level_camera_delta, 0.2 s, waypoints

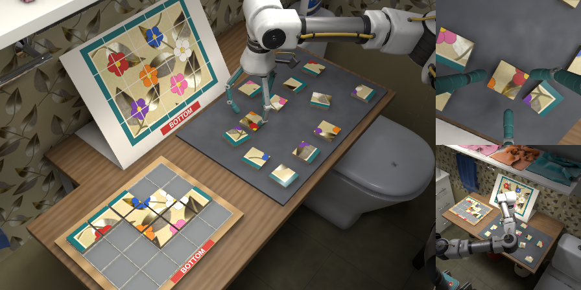R 98 809 849, 0 100 0, -65 0 -76, 69, tips 0 -41 199, 35 20 200, -35 21 200. Base. Camera 859, 1 74 67, 100 -1 0

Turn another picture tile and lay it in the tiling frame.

R501516499500500500501t500500500i501501500m499501500 B500500500
